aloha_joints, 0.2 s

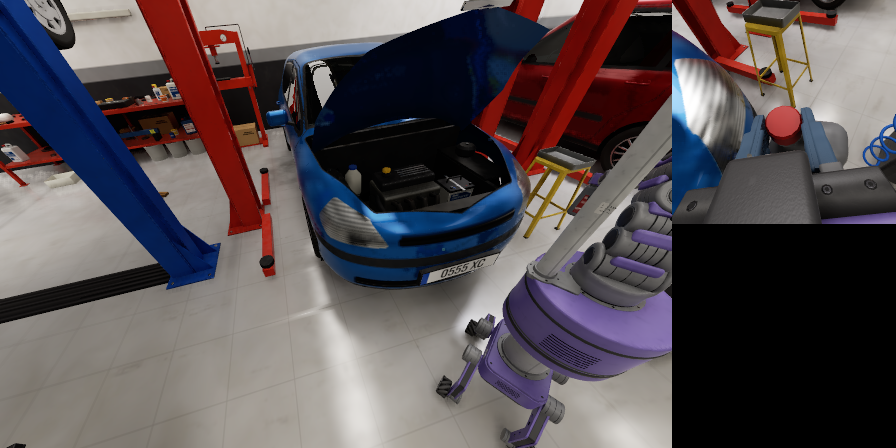R joints -6 14 4 29 -1 -14 -5, 728 50 940, 89 7 -46, 8 -100 0, 37. Torso joints 21. Base. Camera -798 299 1586, 52 55 -65, 68 -73 -8
[-0.098, 0.240, 0.061, 0.508, -0.020, -0.237, -0.092, 0.39, 0.021, 0.000, 0.000, 0.000]

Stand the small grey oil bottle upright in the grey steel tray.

[-0.097, 0.239, 0.058, 0.510, -0.015, -0.240, -0.094, 0.00, 0.021, 0.040, -0.001, 0.001]
